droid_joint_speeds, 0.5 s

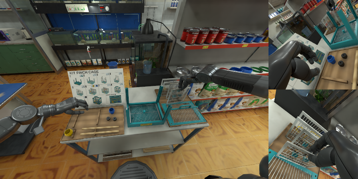R joints 109 66 -122 94 75 -42 35, 532 -396 180, 1 -1 -100, 100 3 1, 0, tips 14 39 124, 23 51 126, 5 53 124, -10 40 63, -21 40 57. L joints 2 76 -14 113 124 -34 -60, 405 265 173, 27 -39 -88, -50 72 -47, 16, tips 15 -31 125, 24 -62 125, 6 -62 125, -10 -40 66, -21 -39 60. Torso joints 381. Base. Head -5 43. Camera 74 -7 629, 73 -6 -68, -9 -100 0

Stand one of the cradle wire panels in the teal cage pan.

[0.12, 0.02, 0.09, 0.01, 0.13, -0.19, -0.11, 1.00, 0.000, 0.000, 0.000, -0.001, -0.004, -0.001, -0.002, -0.004, -0.002, 0.000, 0.000, -0.008, 0.000, 0.002, -0.005, 0.00, 0.00, 0.00, 0.00, 0.00, 0.00, 0.00, 0.83, 0.000, 0.000, 0.000, 0.000, 0.000, 0.000, 0.000, 0.000, 0.000, 0.000, 0.000, 0.000, 0.000, 0.000, 0.000, 0.000, 0.000, 0.000, 0.000, 0.00, 0.00]
